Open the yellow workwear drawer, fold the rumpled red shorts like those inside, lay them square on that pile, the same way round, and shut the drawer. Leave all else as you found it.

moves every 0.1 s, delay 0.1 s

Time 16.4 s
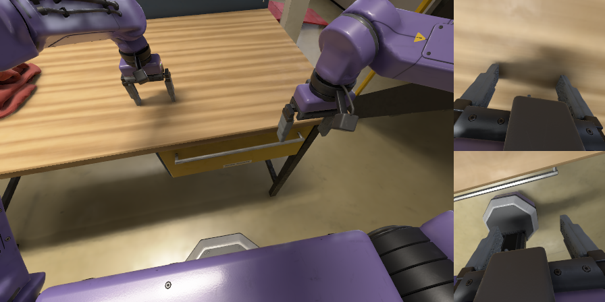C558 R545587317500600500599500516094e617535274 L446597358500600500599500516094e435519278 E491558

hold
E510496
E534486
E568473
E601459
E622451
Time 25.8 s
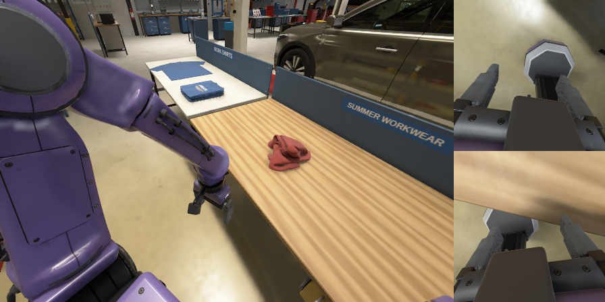C540 R590655258500600500582500443094e622557190 L490629329500600500582500443094e456508292 E534540

R500499500 B500500589
B500500589
B500500589
B500500587
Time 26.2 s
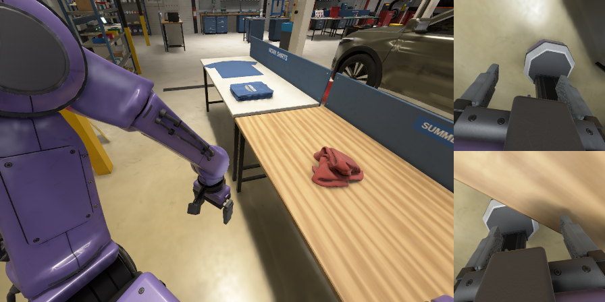C540 R591655258500600500582500443094e622557190 L490629329500600500582500443094e456508292 E534540

B500500584
B500500581
B500500577
B500500573
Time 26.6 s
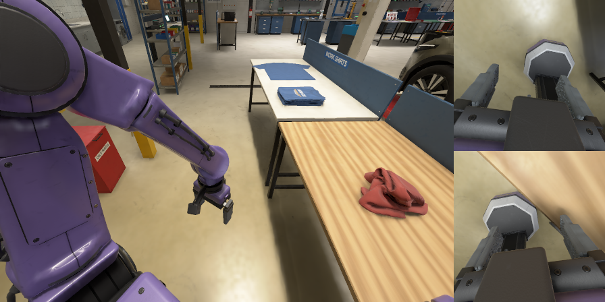C540 R591655258500600500582500443094e622557190 L490629329500600500582500443094e456508292 E534540

B500500567
B500500562
B500500555
B500500549
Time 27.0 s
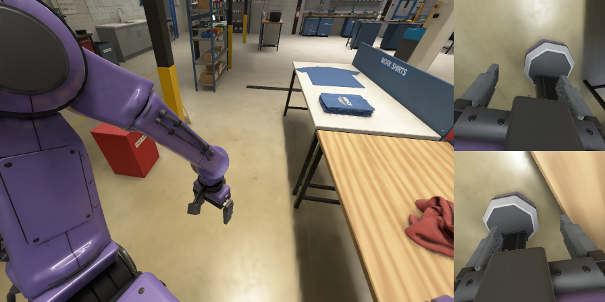C540 R591655258500600500582500443094e622557191 L490629329500600500582500443094e456508291 E534540

L501499500 B500500541
B500500534
R500500499 B500500526
L501500500 B500500518
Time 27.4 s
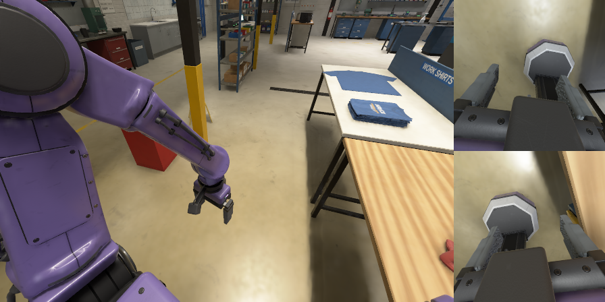C540 R591655258500600500582500443094e623557193 L490629329500600500582500443094e455508291 E534540

B500500510
R501500499 B502500503
B507500500
L501500500 B514500499
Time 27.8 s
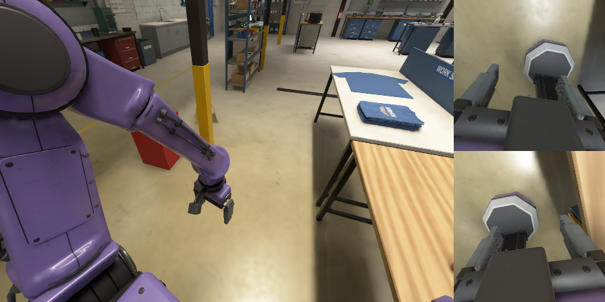C540 R591655258500600500582500443094e623557194 L490629329500600500582500443094e454508291 E534540

B523500500
B531500500
B538500500
B545500499
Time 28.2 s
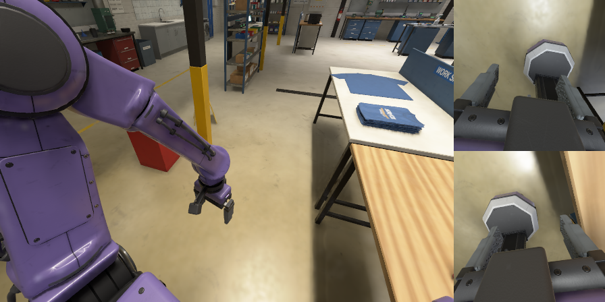C540 R591655258500600500582500443094e622557192 L490629329500600500582500443094e454508290 E534540

B552500499
B557500500
B562500500
B567500500
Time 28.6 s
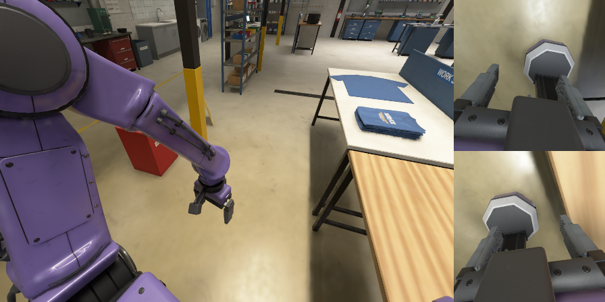C540 R591655258500600500582500443094e621557191 L490629329500600500582500443094e453508289 E534540

B571500500
B573500500
B575500500
B576500500
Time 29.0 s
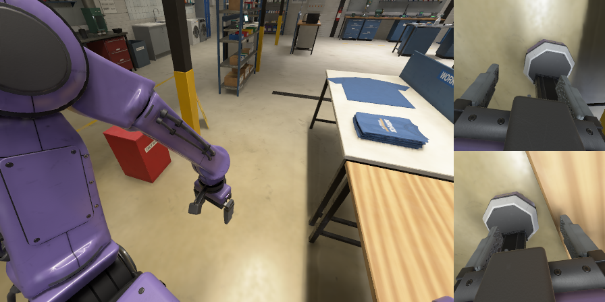C540 R591655258500600500582500443094e621557190 L490629329500600500582500443094e452508288 E534540

B576500500
B576500499
B574500499
B572500500
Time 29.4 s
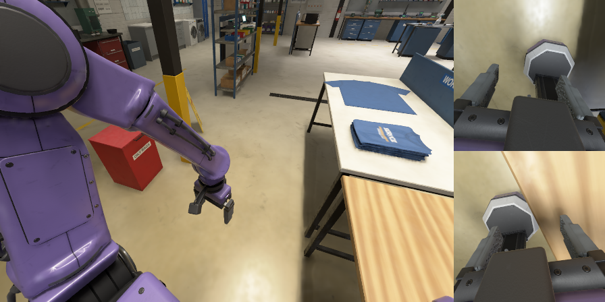C540 R591655258500600500582500443094e621557190 L490629329500600500582500443094e452508287 E534540

B568500500
B565500500
B560500500
B554500500
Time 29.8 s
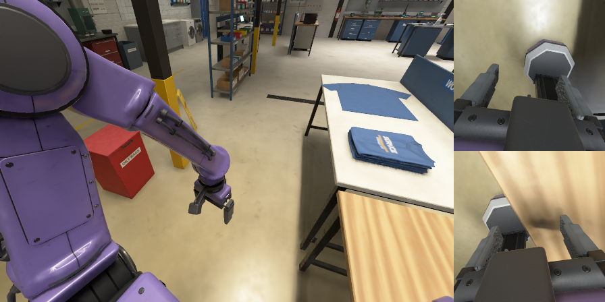C540 R591655258500600500582500443094e621557191 L490629329500600500582500443094e452508288 E534540

B547500500
B541500500
B534500500
B527500500
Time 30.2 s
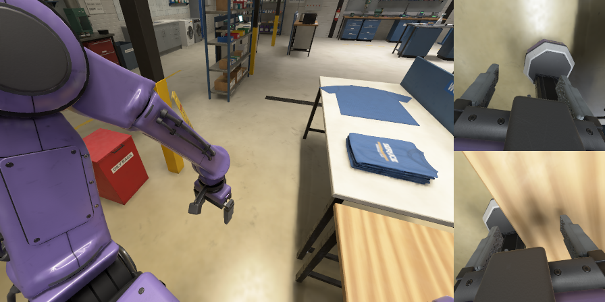C540 R591655258500600500582500443094e622557192 L490629329500600500582500443094e453508289 E534540

B519500500
B511500500
B503500498
B500500493
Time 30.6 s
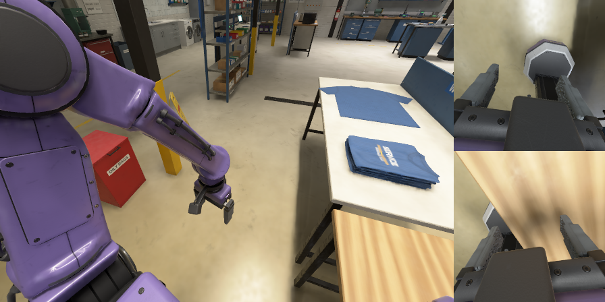C540 R591655258500600500582500443094e622557193 L490629328500600500582500443094e454508290 E534540

B499500485
B500500477
B500500468
B500500460
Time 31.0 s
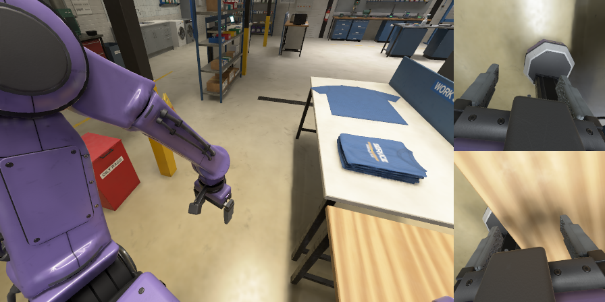C540 R591655258500600500582500443094e623557194 L490629329500600500582500443094e455508291 E534540

R500500499 L501500500 B500500452
B500500446
B500500439
B500500433
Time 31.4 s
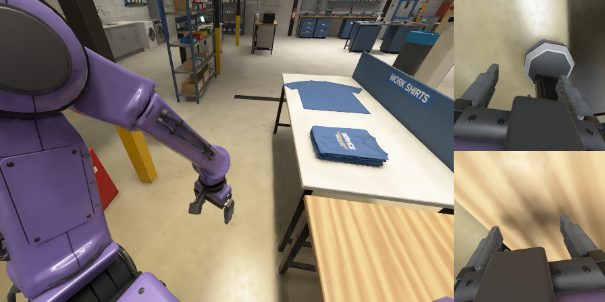C540 R591655258500600500582500443094e624557196 L491629329500600500582500443094e453508290 E534540

R501500500 L501500500 B500500428
R501500499 B500500424
B500500420
B500500416
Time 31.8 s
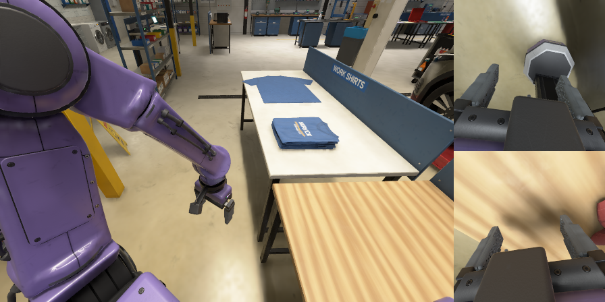C540 R591655257500600500582500443094e624557197 L491629329500600500582500443094e453508290 E534540

B500500413
B500500412
B500500411
B500500411
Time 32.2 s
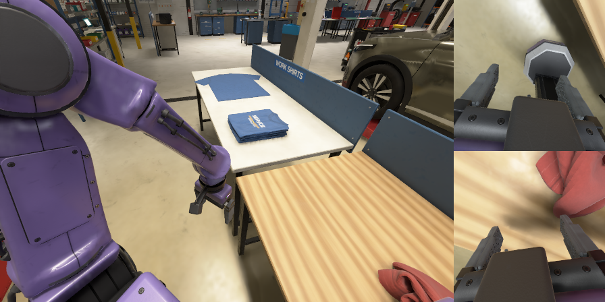C540 R591655257500600500582500443094e624557197 L491629329500600500582500443094e452508290 E534540

B500500412
B500500414
B500500417
B500500420
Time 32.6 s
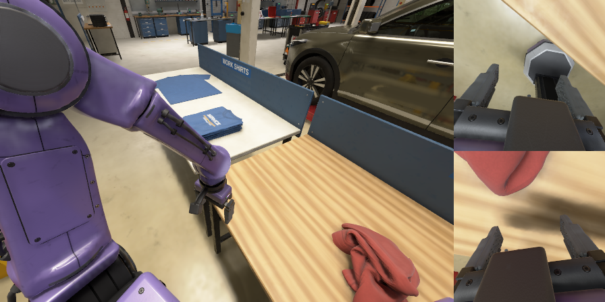C540 R591655257500600500582500443094e623557193 L491629329500600500582500443094e455508291 E534540

B500500425
B500500429
B500500435
B500500441
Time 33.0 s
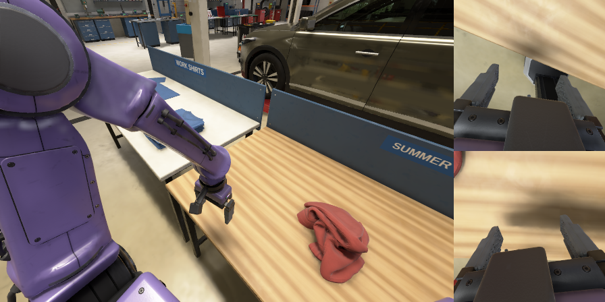C540 R591655257500600500582500443094e623557196 L491629329500600500582500443094e453508290 E534540

B500500448
R499500501 L499500500 B500500455
B500500462
B500500470
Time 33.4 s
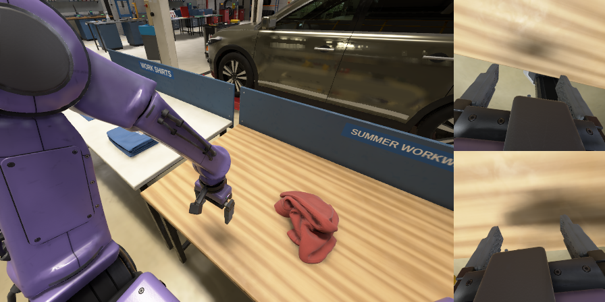C540 R591655258500600500582500443094e623557195 L491629329500600500582500443094e454508290 E534540

L499500500 B500500479
B500500488
R499500501 L498500500
hold
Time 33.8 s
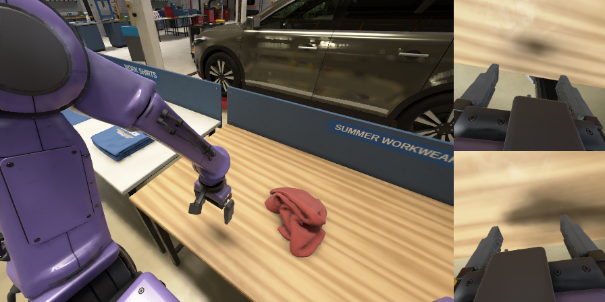C540 R591655258500600500582500443094e623557194 L490629329500600500582500443094e454508291 E534540

hold
hold
hold
hold
E488506
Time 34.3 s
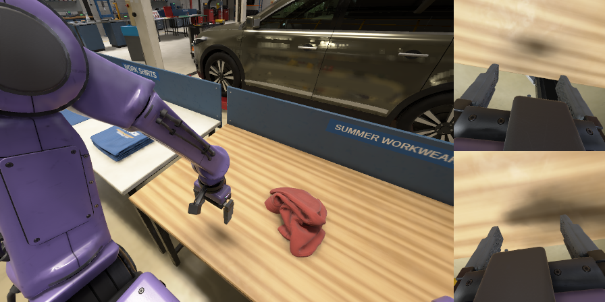C540 R591655258500600500582500443094e623557194 L490629329500600500582500443094e454508291 E534540

E461517
E427531
E399542
E388546
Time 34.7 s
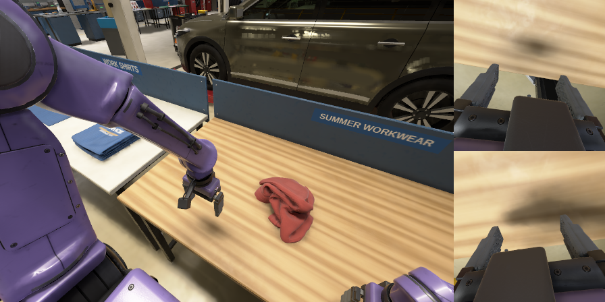C542 R588654265500600500586500450094e625556203 L483628328500600500586500449094e450507288 E530542

E398542
E428530
hold
hold
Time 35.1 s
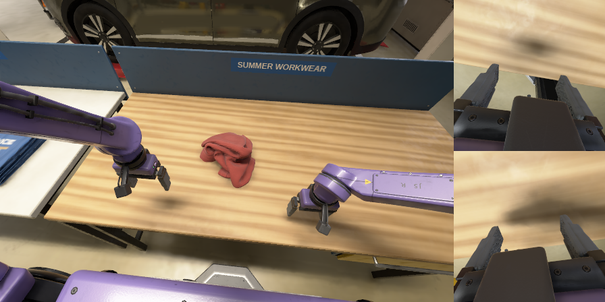C553 R562651303500600500600500494094e623552265 L440624312500600500600500494094e428503261 E503553

hold
hold
hold
hold
R512499499502494498460
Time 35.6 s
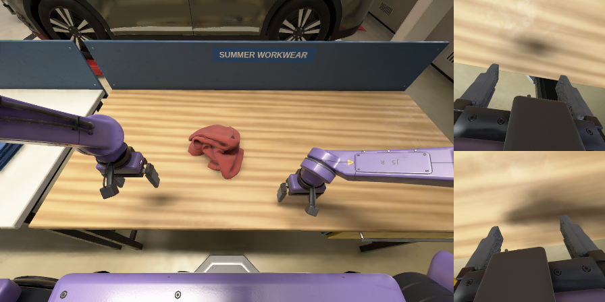C555 R558650307500600500600500500094e621552273 L435624309500600500600500499094e427503258 E500554

R524498498504488496460
R534496497505484495460
R537496496505483495471
R539496496505482494500
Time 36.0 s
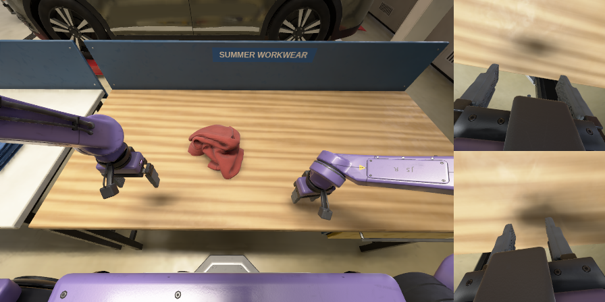C555 R566649307504600505599496513036e624552267 L435624309500600500600500499094e427503258 E500554

R539497495505482494500
R538497494505482494500e510495459
R537498492505483494500e492458476
R541497491506483494500e466420496
